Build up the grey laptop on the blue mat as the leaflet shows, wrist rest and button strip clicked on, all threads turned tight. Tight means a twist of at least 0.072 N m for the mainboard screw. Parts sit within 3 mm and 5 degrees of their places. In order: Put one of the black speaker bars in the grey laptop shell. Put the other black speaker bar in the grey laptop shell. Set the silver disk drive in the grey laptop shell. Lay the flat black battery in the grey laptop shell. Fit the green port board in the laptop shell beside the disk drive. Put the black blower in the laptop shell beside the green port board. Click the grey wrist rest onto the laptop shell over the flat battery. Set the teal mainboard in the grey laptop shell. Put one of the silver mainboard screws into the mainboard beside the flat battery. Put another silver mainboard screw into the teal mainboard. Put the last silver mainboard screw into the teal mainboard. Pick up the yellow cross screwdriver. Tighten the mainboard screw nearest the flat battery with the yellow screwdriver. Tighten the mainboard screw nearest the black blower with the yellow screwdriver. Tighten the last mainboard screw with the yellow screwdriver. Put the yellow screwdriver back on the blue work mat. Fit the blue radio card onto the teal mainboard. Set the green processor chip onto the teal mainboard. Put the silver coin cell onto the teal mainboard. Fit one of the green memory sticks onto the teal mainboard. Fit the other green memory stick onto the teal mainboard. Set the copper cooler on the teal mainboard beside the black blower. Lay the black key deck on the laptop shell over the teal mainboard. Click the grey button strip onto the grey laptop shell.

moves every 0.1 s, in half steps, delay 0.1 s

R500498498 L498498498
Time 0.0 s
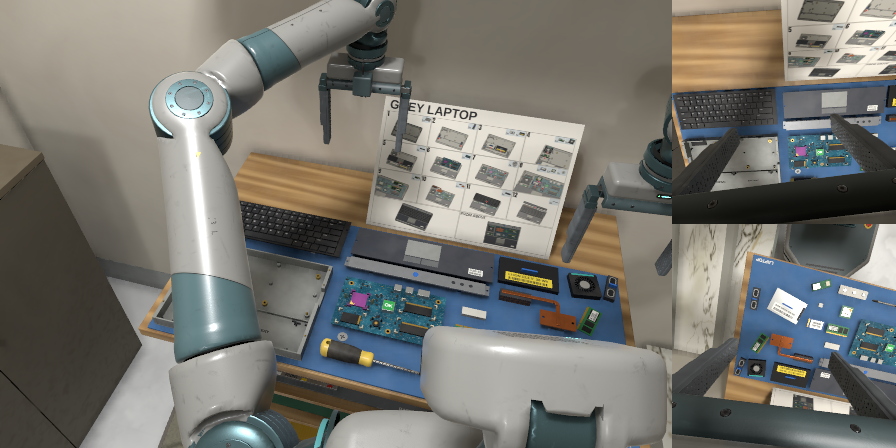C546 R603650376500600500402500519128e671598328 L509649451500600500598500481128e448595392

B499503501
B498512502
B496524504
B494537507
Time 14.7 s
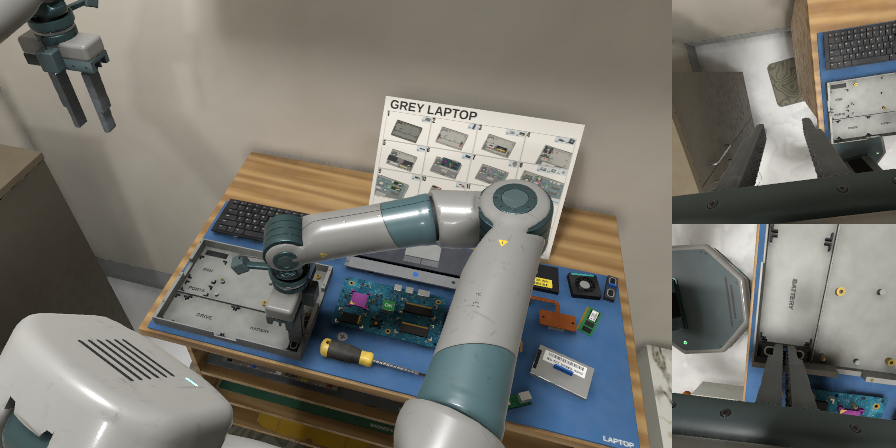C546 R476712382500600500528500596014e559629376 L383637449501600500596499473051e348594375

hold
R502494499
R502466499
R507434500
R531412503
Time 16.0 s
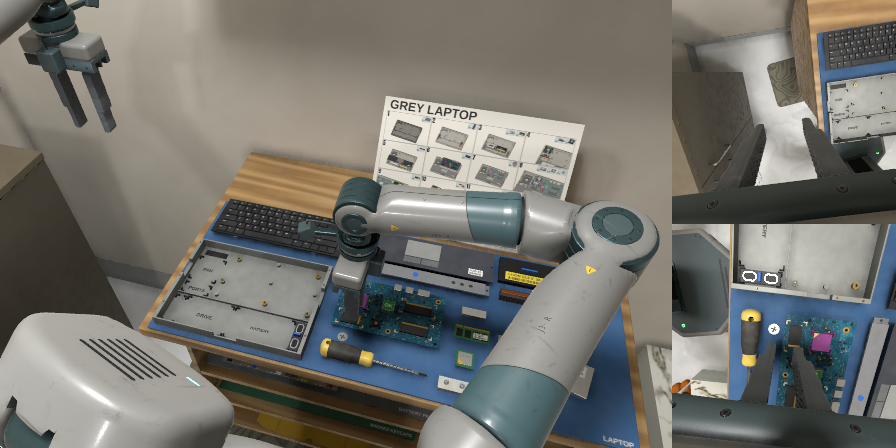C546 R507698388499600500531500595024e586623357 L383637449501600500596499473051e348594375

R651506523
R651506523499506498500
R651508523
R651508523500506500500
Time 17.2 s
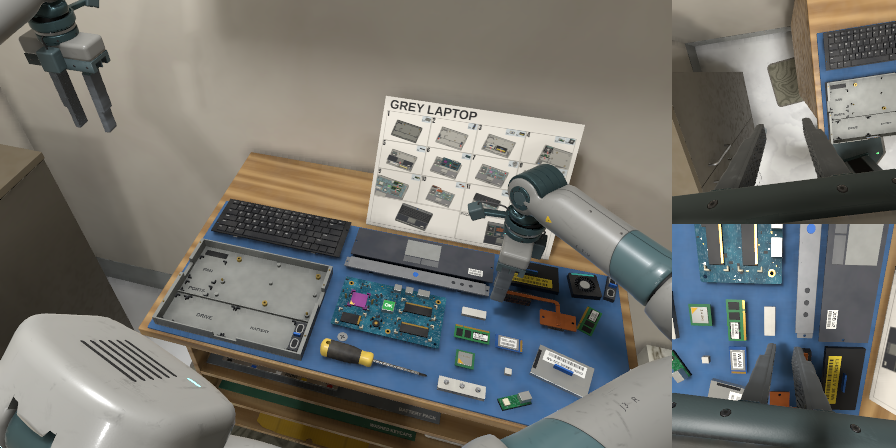C546 R579702401499600500539501592024e612632322 L383637449500600500596499473051e348594375

R650506524502506499500
R650506524
R650504524501504497500
R650506524501506497500
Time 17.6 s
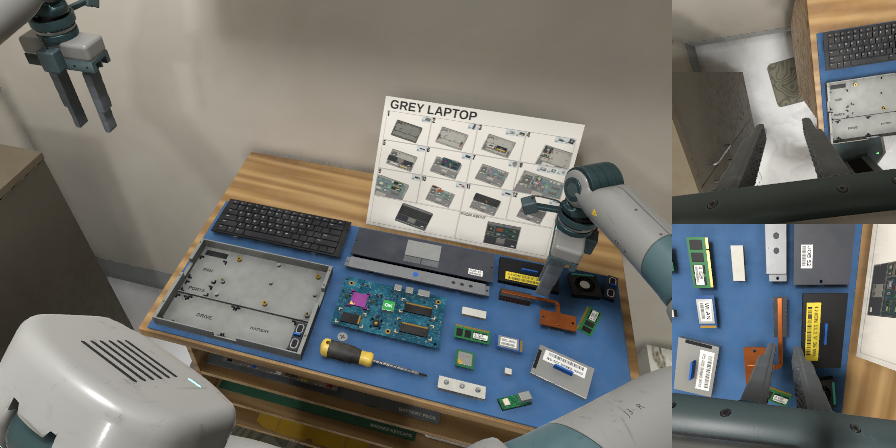C546 R603703405499600500542501591024e613633320 L383636449500600500596500473051e348594375

R648506525501506497500
R641506525501506497500
R630504523
R600502519502504496500
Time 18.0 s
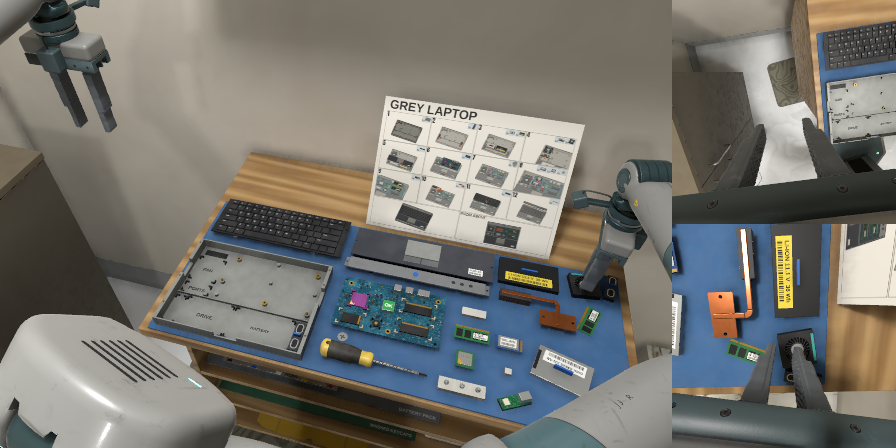C546 R627705409499600499544501590024e611635325 L383636449500600500596500473051e348594375

R571500512
R538498506
hold
hold
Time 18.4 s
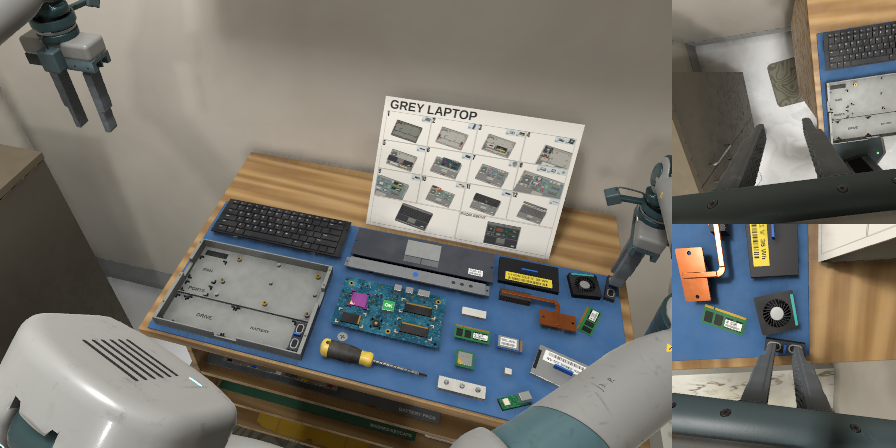C546 R640705411499600500546500589024e607636333 L383637449500600500596500473051e348594375

hold
R497496499500500500500
hold
hold
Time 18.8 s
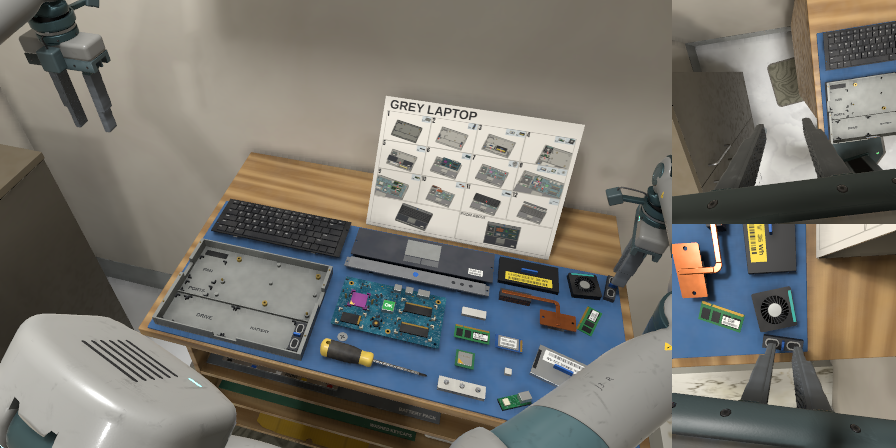C546 R641705412500600500546500589024e607636333 L383636449500600500596500473051e348594375

hold
R493514497
R492530496
R492542496
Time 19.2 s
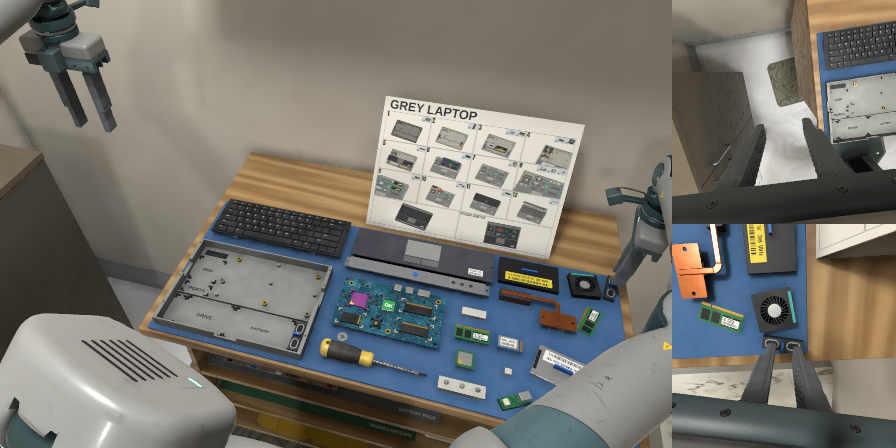C546 R641706412500600500546500589024e607636333 L383636449500600500596500473051e348594375

R495540496
R496528498
hold
hold
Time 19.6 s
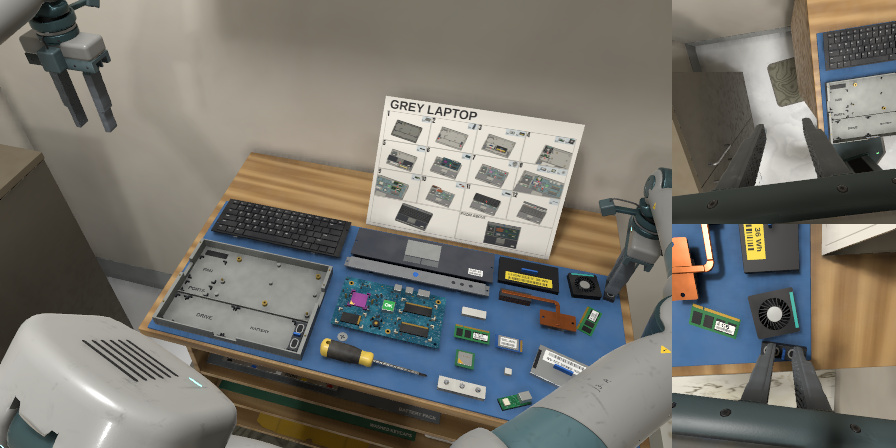C546 R640713412500600500546500589024e607639333 L383636449500600500596500473051e348594375

hold
hold
R499500498500500500476
hold
hold
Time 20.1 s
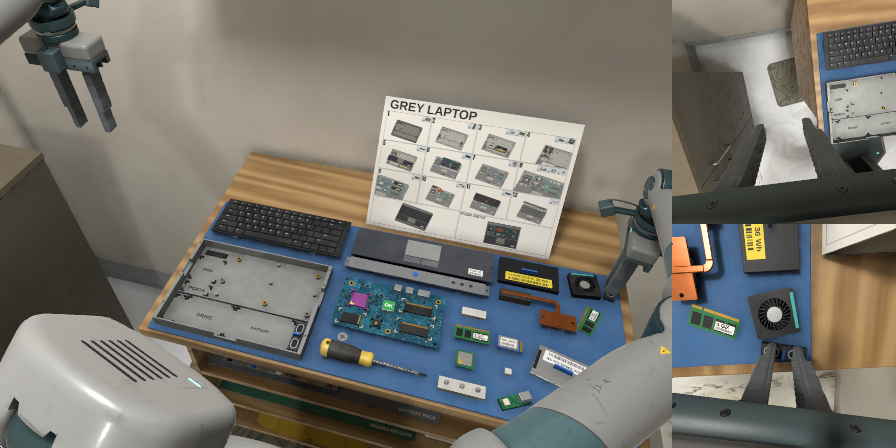C546 R640713412500600500546500589010e607639333 L383636449500600500596500473051e348594375

hold
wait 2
R499468498
R496434498e495466503
R482396498
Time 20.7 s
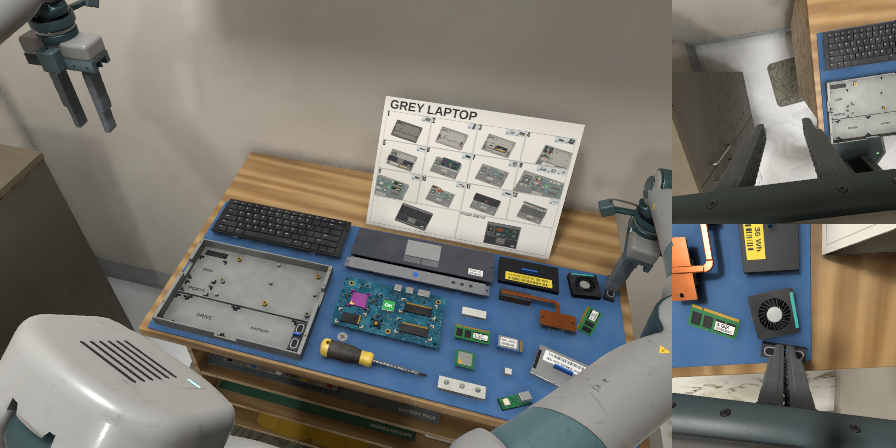C546 R640712412500600500546500589003e607639333 L383637449500600500596500473051e348594375

R458382495500498500500
R421406494
R388442492500496500500
R363476492
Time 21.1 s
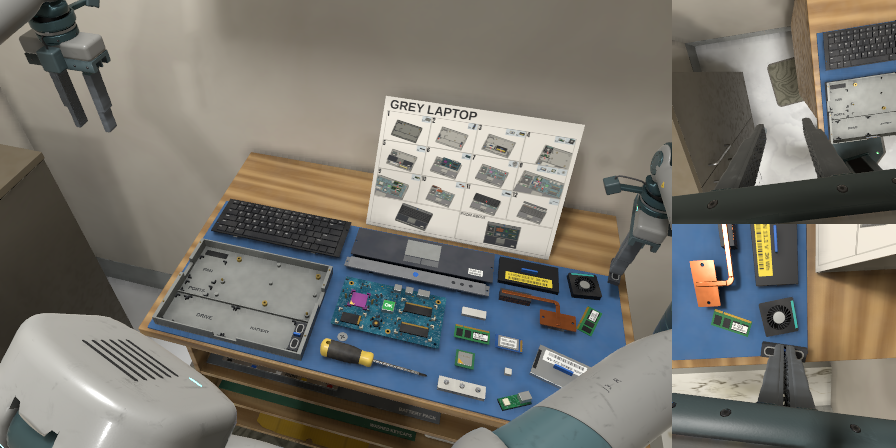C546 R636697411500600500545500589003e608631330 L383636449500600500596500473051e348594375

R352494492498496501500
R346500491498496501500
R346502491e498494501
R346504491499496503500
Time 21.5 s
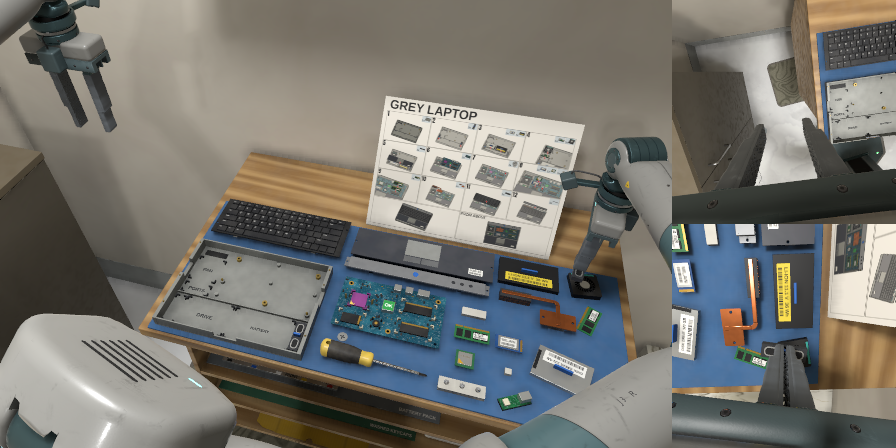C546 R614694410501600500544500590003e610630325 L383636449500600500596500473051e348594375

R346504491499496503500
R345506492499496503500
R345506492499496503500
R345506492499496503500
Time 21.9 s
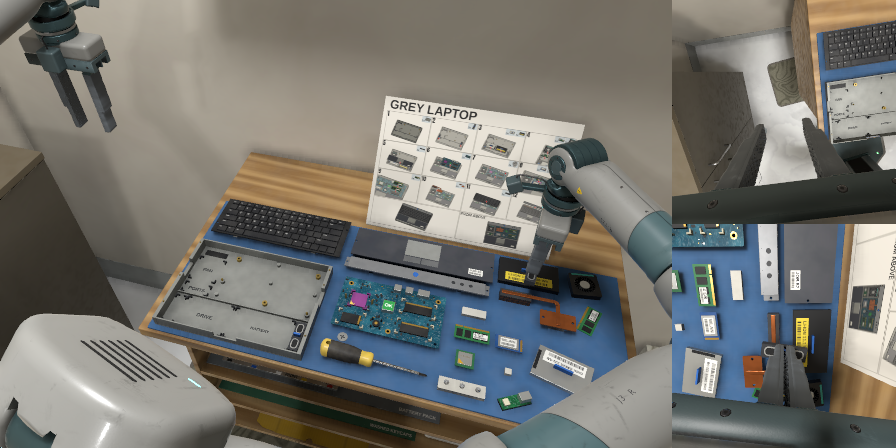C546 R590695409501600500542500591003e610629326 L383636449500600500596500473051e348594375

R346504491501496502500e473492550
R346504491501496502500e468488556
R349504492500496500500e462486562
R349504492498496501500e455486569
